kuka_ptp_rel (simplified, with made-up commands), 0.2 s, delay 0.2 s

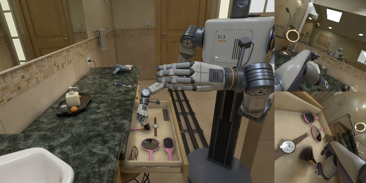R joints -35 19 29 95 86 -47 -108, 305 -442 39, 39 -18 -90, 69 71 16, 15, tips 17 26 106, 17 69 108, 6 44 74, -10 40 66, -21 39 60. L joints 38 -12 0 94 58 -67 16, 621 -49 550, -3 -96 -26, -89 15 -42, 96, tips 15 12 123, 21 -106 124, 4 -106 125, -13 -107 122, -28 -104 102. Torso joints 697. Base. Camera 1070 184 713, -71 -59 -39, -62 78 -5

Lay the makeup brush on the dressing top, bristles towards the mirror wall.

R: PTP_REL {A1 0.55, A2 -0.11, A3 -0.17, A4 -1.17, A5 0.38, A6 0.02, A7 -1.04}
R: GRIP(15.5)
